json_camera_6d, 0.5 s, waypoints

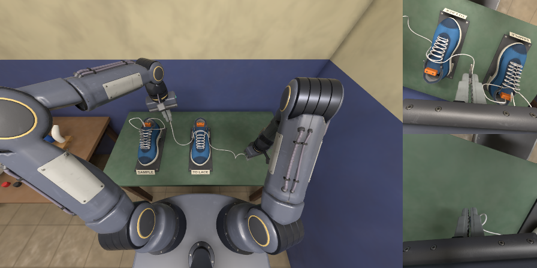R 274 140 774, -11 58 81, -94 21 -28, 3. L -147 -72 607, 7 57 82, -97 23 -8, 4. Base. Head 0 54. Camera 803, 0 -59 -81
{"right": {"position": [0.274, 0.140, 0.774], "rotation": [0.334, 0.789, -0.515, -0.936, 0.212, -0.283], "gripper": 0.003}, "left": {"position": [-0.147, -0.072, 0.607], "rotation": [0.236, 0.788, -0.568, -0.969, 0.235, -0.076], "gripper": 0.004}, "base": [0.000, 0.000, 0.000], "head": [0.000, 0.942]}

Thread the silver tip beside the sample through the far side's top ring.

{"right": {"position": [0.234, 0.195, 0.783], "rotation": [-0.302, 0.764, -0.570, -0.950, -0.292, 0.112], "gripper": 0.000}, "left": {"position": [-0.127, -0.056, 0.645], "rotation": [0.767, 0.512, -0.386, -0.640, 0.647, -0.414], "gripper": 0.000}, "base": [0.000, 0.000, 0.000], "head": [0.000, 0.942]}
